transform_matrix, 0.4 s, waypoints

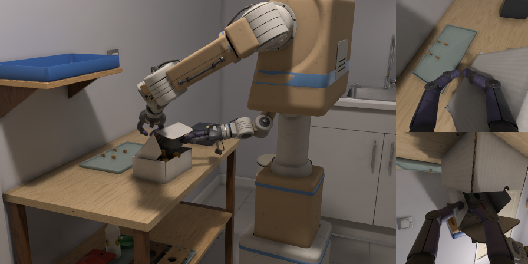R 442 -91 111, 86 48 -18, -49 87 0, 0, tips 0 -3 144, 0 10 147. L 542 -7 144, 48 -51 -71, -83 -53 -18, 3, tips 0 9 146, 0 -10 146. Base. Camera -294 1259 574, 43 -86 -27, -89 -45 0
right matrix: -0.156 -0.487 0.859 0.442 -0.089 0.873 0.479 -0.091 -0.984 -0.002 -0.179 0.111; gripper: 0.000; thumb: 0.000 -0.003 0.144; index: 0.000 0.010 0.147
left matrix: 0.285 -0.827 0.485 0.542 -0.673 -0.533 -0.514 -0.007 0.683 -0.180 -0.708 0.144; gripper: 0.003; thumb: 0.000 0.009 0.146; index: 0.000 -0.010 0.146
base: 0.000 0.000 0.000

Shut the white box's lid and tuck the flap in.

right matrix: -0.160 -0.488 0.858 0.442 -0.089 0.873 0.480 -0.089 -0.983 0.000 -0.183 0.111; gripper: 0.011; thumb: 0.000 -0.013 0.145; index: 0.000 0.017 0.147
left matrix: 0.280 -0.824 0.492 0.541 -0.662 -0.537 -0.523 -0.007 0.695 -0.180 -0.696 0.143; gripper: 0.004; thumb: 0.000 0.010 0.146
base: 0.000 0.000 -0.001
